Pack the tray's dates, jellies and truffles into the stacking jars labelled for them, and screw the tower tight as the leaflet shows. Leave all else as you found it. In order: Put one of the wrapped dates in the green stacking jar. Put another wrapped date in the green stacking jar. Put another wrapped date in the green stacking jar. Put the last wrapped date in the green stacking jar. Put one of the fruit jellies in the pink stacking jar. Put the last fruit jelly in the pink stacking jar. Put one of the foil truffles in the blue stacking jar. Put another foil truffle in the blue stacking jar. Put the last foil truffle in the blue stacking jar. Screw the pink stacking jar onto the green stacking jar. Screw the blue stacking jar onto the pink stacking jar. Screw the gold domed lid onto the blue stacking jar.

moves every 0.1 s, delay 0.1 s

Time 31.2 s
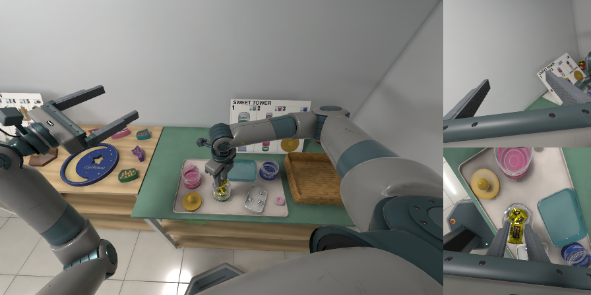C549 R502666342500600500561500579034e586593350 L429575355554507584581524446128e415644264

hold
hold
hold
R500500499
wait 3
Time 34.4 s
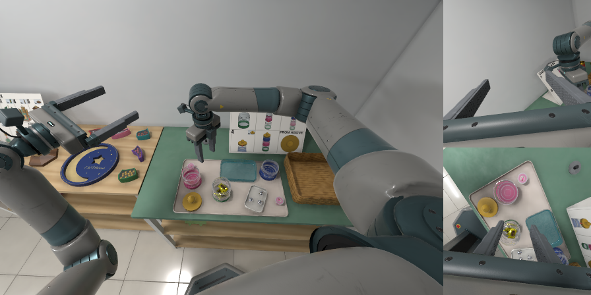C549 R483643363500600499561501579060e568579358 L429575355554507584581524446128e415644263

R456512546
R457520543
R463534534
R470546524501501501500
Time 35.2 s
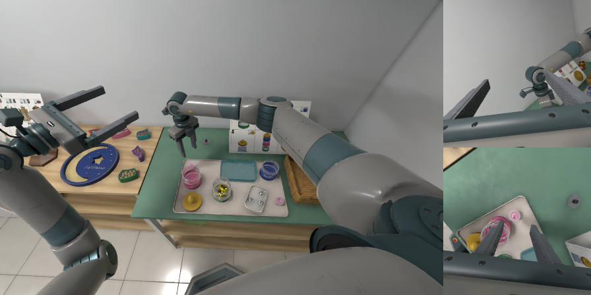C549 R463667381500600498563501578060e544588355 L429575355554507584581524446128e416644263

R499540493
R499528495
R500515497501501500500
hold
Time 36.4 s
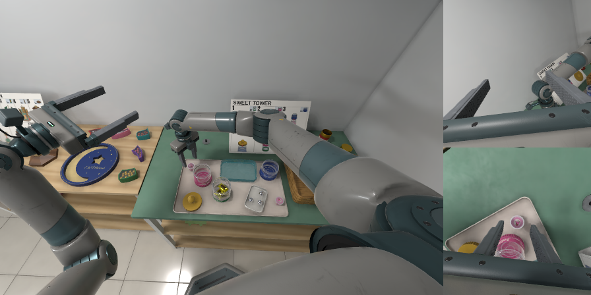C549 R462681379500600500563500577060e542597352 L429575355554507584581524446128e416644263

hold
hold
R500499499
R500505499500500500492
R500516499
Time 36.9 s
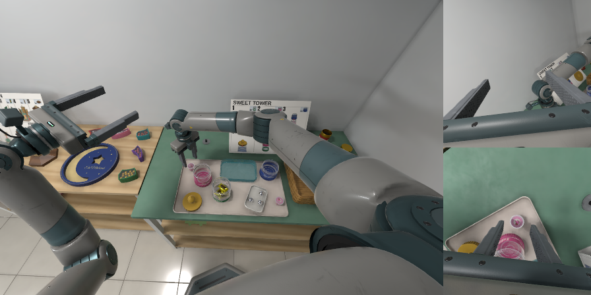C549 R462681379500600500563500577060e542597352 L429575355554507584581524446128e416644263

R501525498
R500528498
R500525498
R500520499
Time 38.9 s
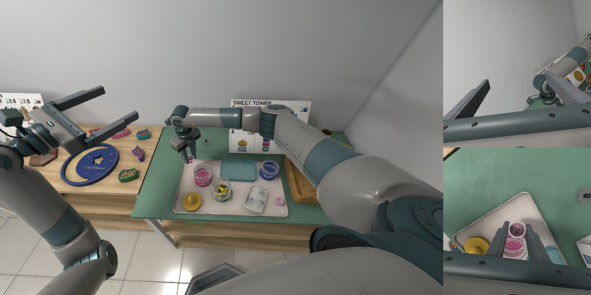C549 R467669374499600501569500572036e550592354 L429575355554507584581524446128e416644263

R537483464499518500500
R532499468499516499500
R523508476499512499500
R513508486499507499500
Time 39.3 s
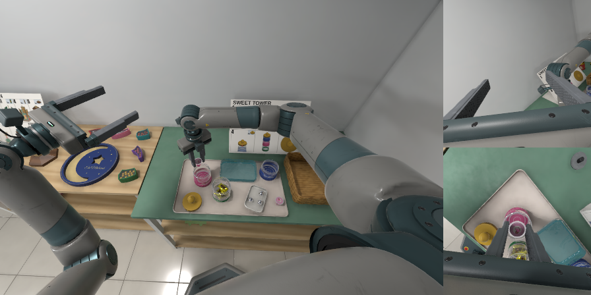C549 R477666364499600501581500559036e561592355 L429575355554507584581524446128e415644263

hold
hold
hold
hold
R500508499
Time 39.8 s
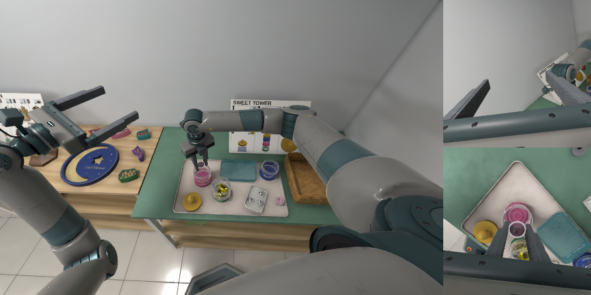C549 R479668362500600500583500555036e564594354 L429575355554507584581524446128e416644263

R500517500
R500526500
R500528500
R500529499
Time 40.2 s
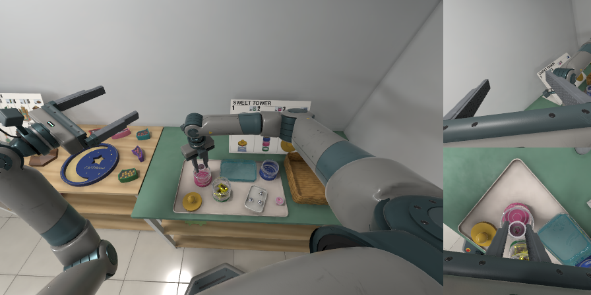C549 R479674362500600500583500556036e563597353 L429575355554507584581524446128e415644263

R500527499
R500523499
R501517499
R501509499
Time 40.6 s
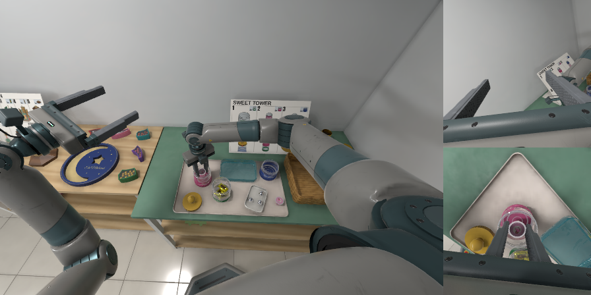C549 R479684362500600500583500555036e562602350 L429575355554507584581524446128e416644263

R500504499500500500510
R500501499500500500507
hold
hold
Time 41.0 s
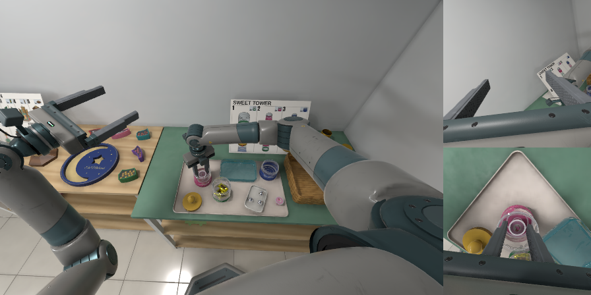C549 R479685362500600500583500556043e562603350 L429575355554507584581524446128e416644263

hold
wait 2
R501481499
R501462499
R504443499e508471513
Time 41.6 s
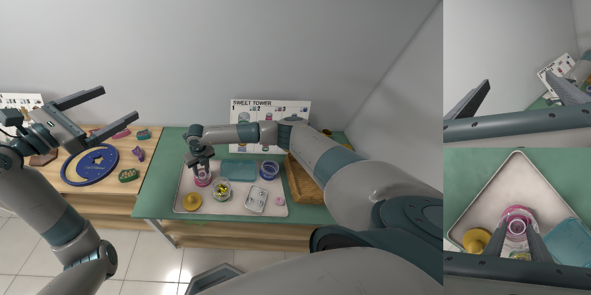C549 R479682362500600500583500555043e563601351 L429575355554507584581524446128e416644263

R511439496
R528449490500501500500
R545467483
R559489478
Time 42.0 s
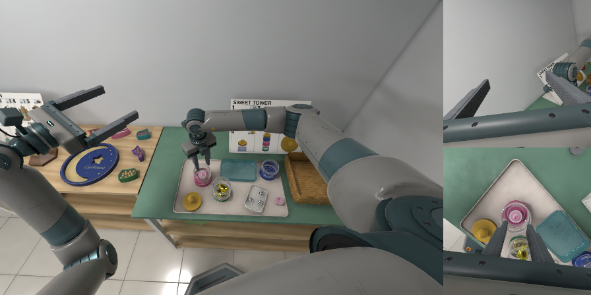C549 R482665361499600501583500555043e568592354 L429575355554507584581524446128e416644264

R565503477499501500517
R566512476
R566514476499501499500
R565515476499501499500
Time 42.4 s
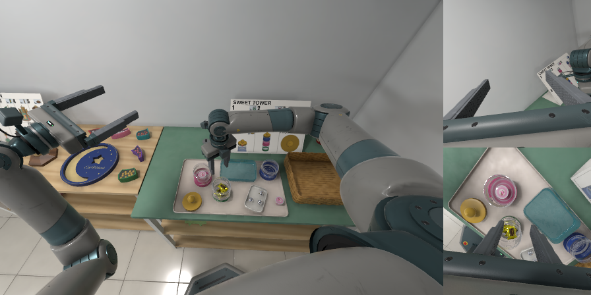C549 R506664353499600501584500554060e594591348 L429575355554507584581524446128e415644264

R565515476
R565515476e559491470
R565515476500501500500e558488467
R564516477e555486465
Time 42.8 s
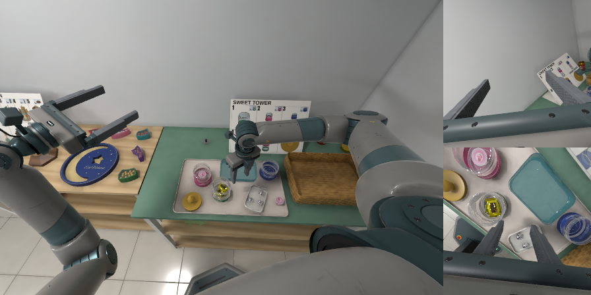C549 R528670346500600500584500554060e615589338 L429575355554507584581524446128e415644264

R563518476500502500500
R562519477
R561520477
R556520479
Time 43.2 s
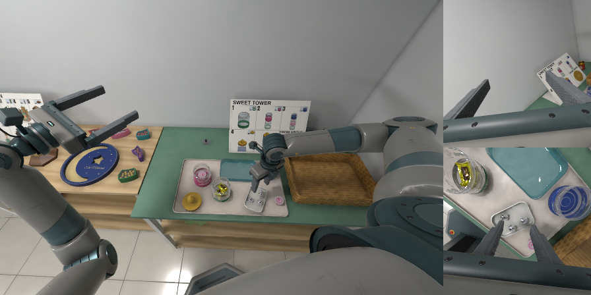C549 R550676338499600501585500552060e633584324 L429575355554507584581524446128e415644264

R549519481499501499500
R536515486
R525511490
R513505494
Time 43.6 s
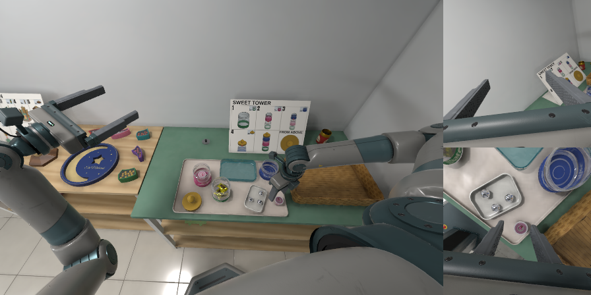C549 R566683333500600500586500551060e642579315 L429575355554507584581524446128e415644264

R506501497
hold
hold
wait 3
R498499499
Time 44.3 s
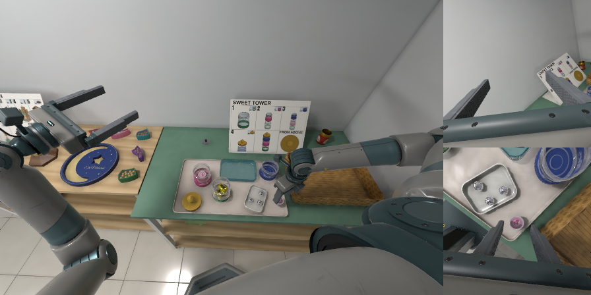C549 R569684332500600500586500551060e643579314 L429575355554507584581524446128e415644264

hold
hold
hold
R499512498501500500492
R499524498
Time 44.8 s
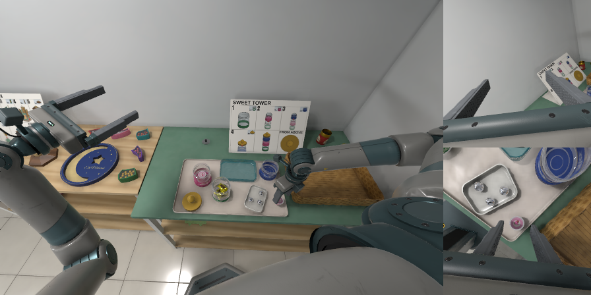C549 R568684332500600500586500551060e643579314 L429575355554507584581524446128e415644264

R499529498
R500523499
R499513499
hold
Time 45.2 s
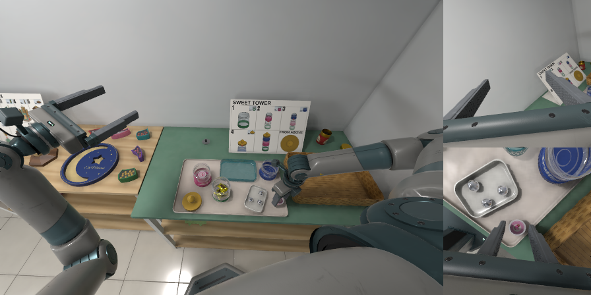C549 R568692331500600500586500551052e641583315 L429575355554507584581524446128e415644264

hold
hold
R500499499500500500480
hold
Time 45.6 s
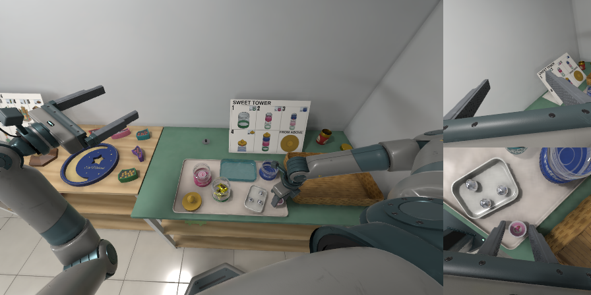C549 R568694331500600500586500551044e640584315 L429575355554507584581524446128e415644264

hold
hold
R498497499
R492483501500499500494e498494506
R483468505500498500500
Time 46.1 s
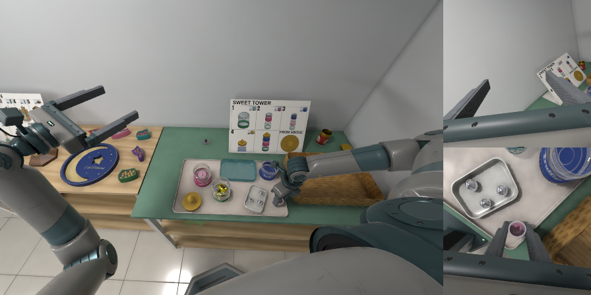C549 R568693331500600500586500551038e640584315 L429575355554507584581524446128e415644264

R467462511500497500500
R452465515500496500500
R442470518500495500500
R439471520500494500500
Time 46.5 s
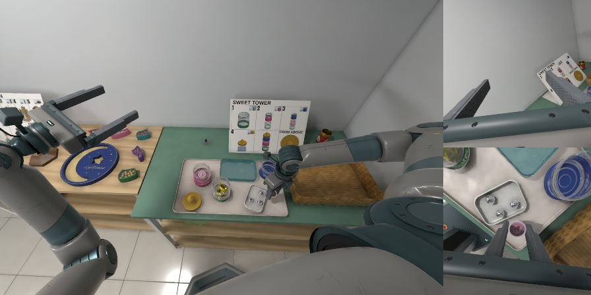C549 R554680336500600500583500555038e633585324 L429575355554507584581524446128e415644264

R439472521500494500500e450511541
R439472520500494500500
R438472520500494500500
R438472519501494500500
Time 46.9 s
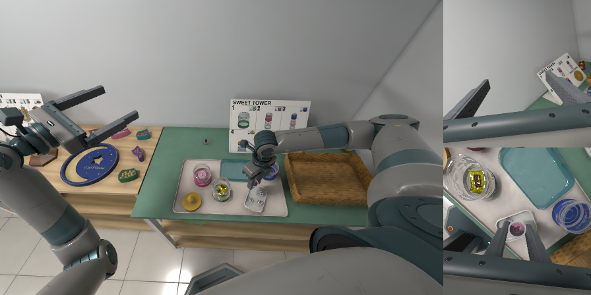C549 R533671344500600500579500561038e616588337 L429575355554507584581524446128e415644264

R438473520501494500500
R438474520501494500500
R437479521500494500500
R436485521500494500500
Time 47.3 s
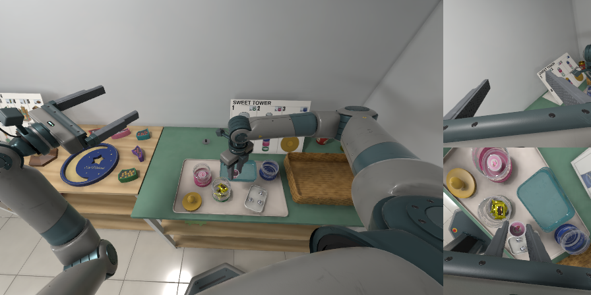C549 R511663351500600500575500567038e596589348 L429575355554507584581524446128e415644264

R435495521500494500500e435500521
R436504520501494501500
R442510518501494501500
R450514516501495501500
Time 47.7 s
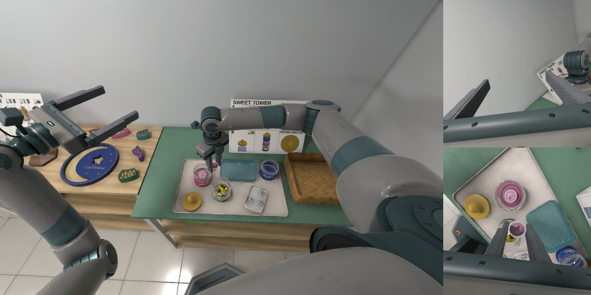C549 R490663358500600499570500572038e574590354 L429575355554507584581524446128e415644264

R463513512
R475510508501498501500
R487506504
hold
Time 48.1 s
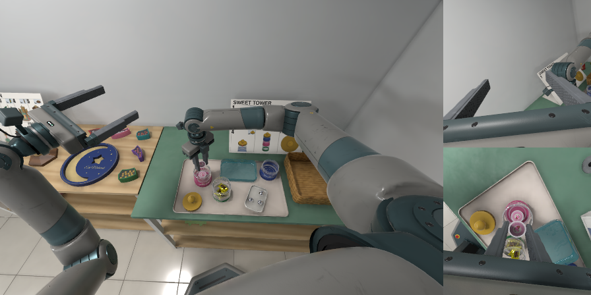C549 R479667362500600500567500574038e564592355 L429575355554507584581524446128e416644264

hold
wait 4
R501499500
hold
hold
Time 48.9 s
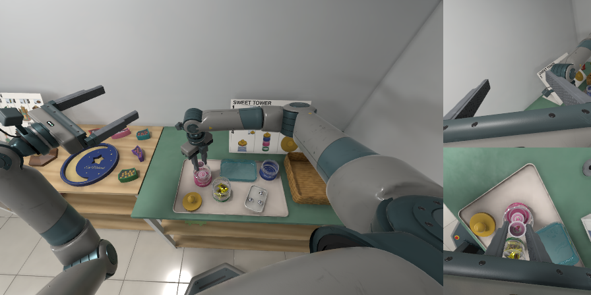C549 R479667362500600500567500574038e564592355 L429575355554507584581524446128e415644264

hold
R502508499
R503518498
R503527498
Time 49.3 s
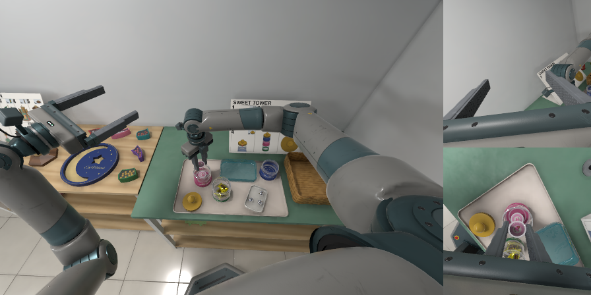C549 R479670362500600500567500574038e564593354 L429575355554507584581524446128e415644264

R501529499
R500525499
R500519499
R501511499
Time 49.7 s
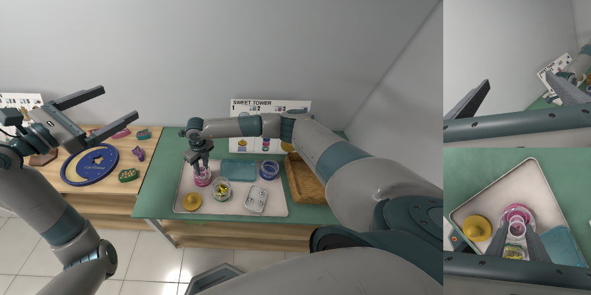C549 R479679362500600500567500574038e563598352 L429575355554507584581524446128e415644264

R500504499500500500510
R501500499500500500505
hold
R501499499
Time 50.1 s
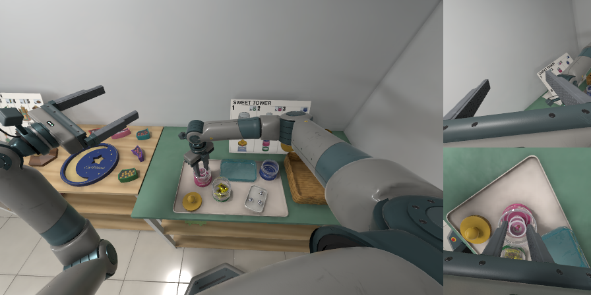C549 R479680362500600500567500574043e563599352 L429575355554507584581524446128e415644264

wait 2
R500483499
R502467498501500501500
R512457494505499505500
R525461488510497510500
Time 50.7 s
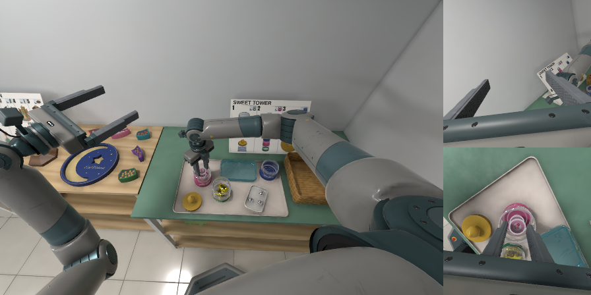C549 R480674362499600501567500574043e566595353 L429575355554507584581524446128e416644263

R540476483515496516500
R549489479517496520500
R554499476517495522500
R555502474516495521500
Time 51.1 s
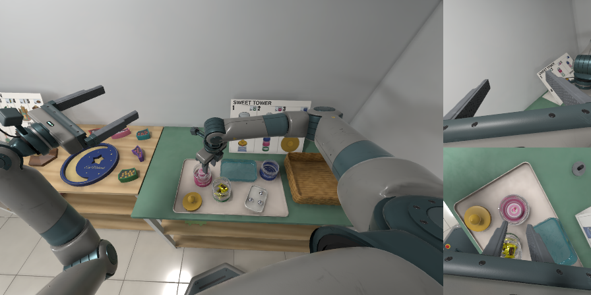C549 R491666358483597515564499577043e587594350 L429575355554507584581524446128e416644263

R555502473513495518500
R555502471511495514500e583488447
R556502471507495510500e573477450
R557505470504495506500
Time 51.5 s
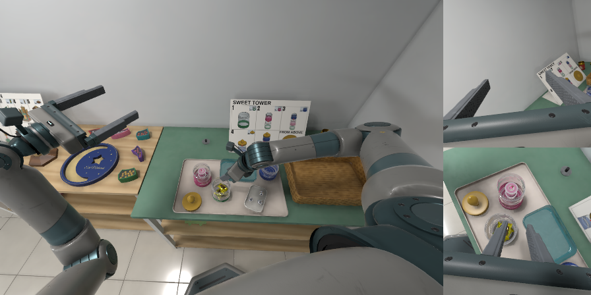C549 R509667349461587530560500580043e619594332 L429575355554507584581524446128e415644264

R556511471502495504500
R554517472501495502500
R543518477501495501500
R530515484
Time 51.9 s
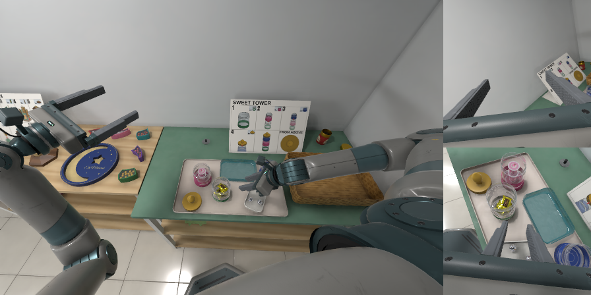C549 R531671339453583530554500584043e642583313 L429575355554507584581524446128e415644264

R520514488500498500500
R517513490500498501500e511500481
R517513490e513503477
R518513490501498501500e512506474
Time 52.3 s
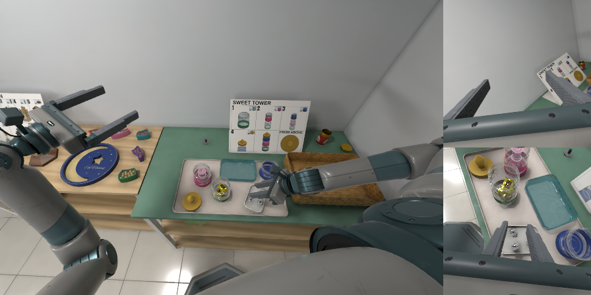C549 R538676335452583529552500585043e646581309 L429575355554507584581524446128e415644264

R518513490e511506476
R517514491501498500500e510506477
R517515491e509506478
R515514492500498500500e508505480
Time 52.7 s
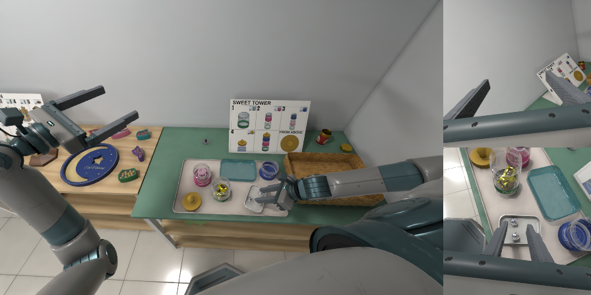C549 R545681332451582529550500587043e651583298 L429575355554507584581524446128e415644264

R514513492e506504484
R509508494e504503489
hold
R501500498
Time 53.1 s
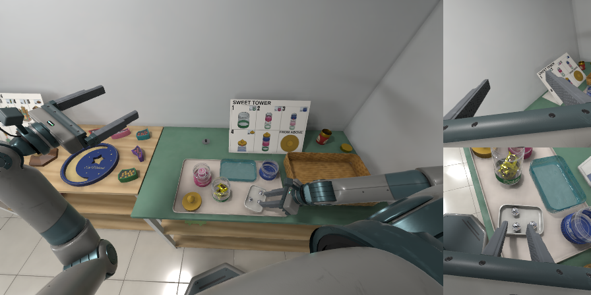C549 R549686330450582528548500587043e652584294 L429575355554507584581524446128e415644264

R500499499
hold
R499500499501500500490
R494509501e497516495
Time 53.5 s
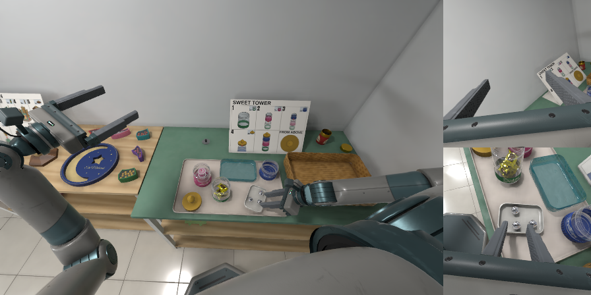C549 R550686330450582528549500587037e652584294 L429575355554507584581524446128e415644264

R489519503e493532490
R486524504e491539487
R488521504500500500500e491535487
R493513502e494522491
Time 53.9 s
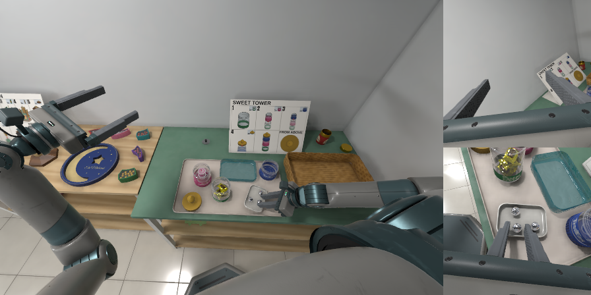C549 R546693331450582528548500588033e650595290 L429575355554507584581524446128e415644264

R497505501500500500484e497511495
R499501499
hold
hold
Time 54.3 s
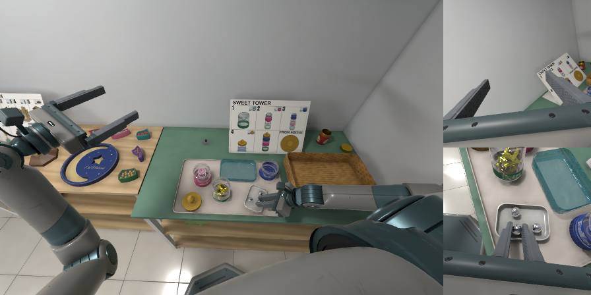C549 R545695332450582528548500588021e649598289 L429575355554507584581524446128e415644264

R500497499
R502483502500500500495e504490502
R505465508500499499500e508474509
R511451518499497499500e510455518
R517448528499496497500e509444526
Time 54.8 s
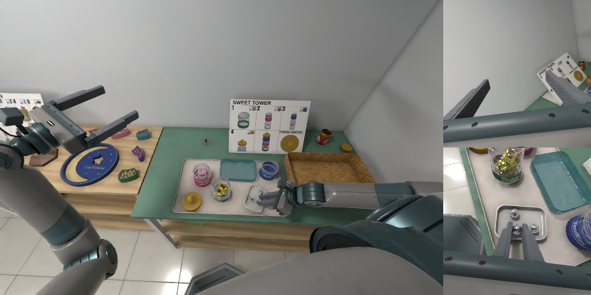C549 R546690333450582528548500588021e650595289 L429575355554507584581524446128e415644264

R522456539497495494500
R524465547495494489500
R524479554492494483500
R523490557490494478500
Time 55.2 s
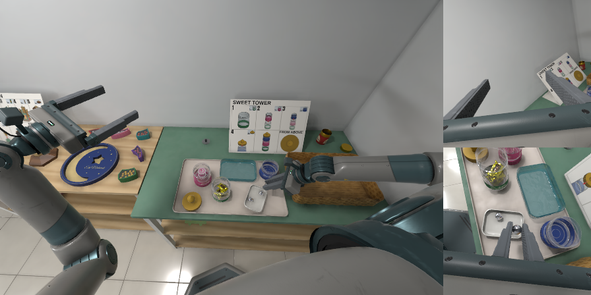C549 R554673348456587522543499590021e651578300 L429575355554507584581524446128e415644264

R520500554489495477500
R518505549490495477500
R513506538492496480500
R509505528495498484500
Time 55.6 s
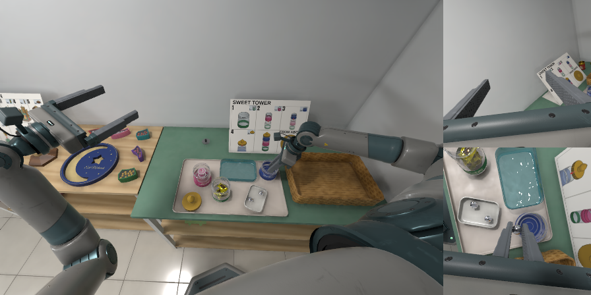C549 R561673366479597508536501593021e640593311 L429575355554507584581524446128e415644264

R505503515497499490500
R503501506
R501500501500500498500
hold
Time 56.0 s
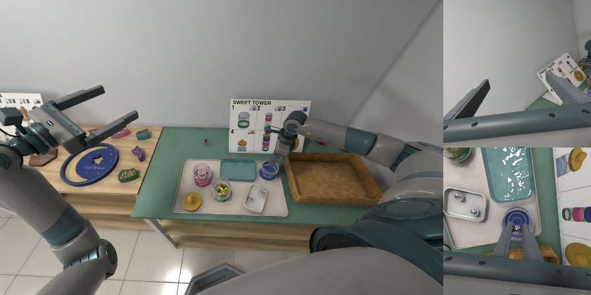C549 R563674372490599503535500594021e635596315 L429575355554507584581524446128e415644264

hold
hold
hold
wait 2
R499499498
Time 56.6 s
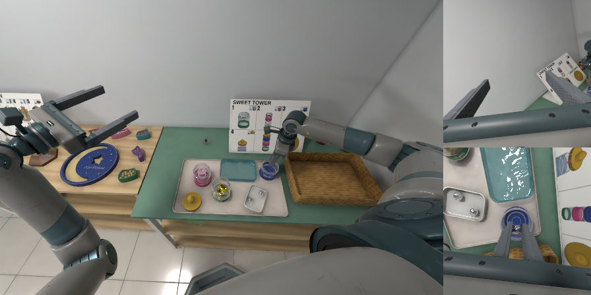C549 R563675372490599504535500594021e635597316 L429575355554507584581524446128e415644264

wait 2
R498510499
R498522499
R497531499
R497532500
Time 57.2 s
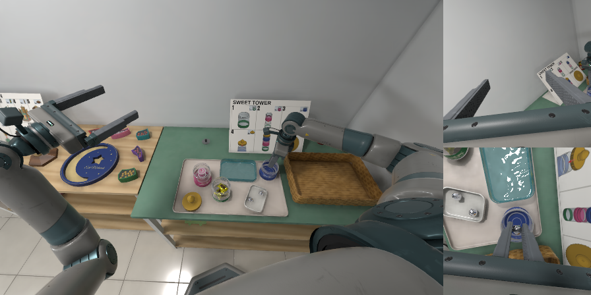C549 R563679372490599503535500594021e633600315 L429575355554507584581524446128e415644264

R497527500
R498521500
R499512499
R499505499501500500510
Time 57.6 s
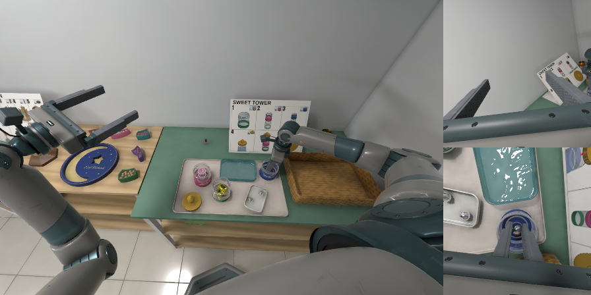C549 R562689373490599503535500594021e631604315 L429575355554507584581524446128e415644264

R499500499501500500508
hold
hold
hold
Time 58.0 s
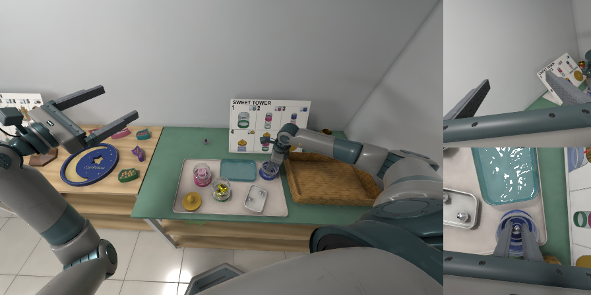C549 R562690373490599504535500594021e631604315 L429575355554507584581524446128e415644264

hold
hold
hold
hold
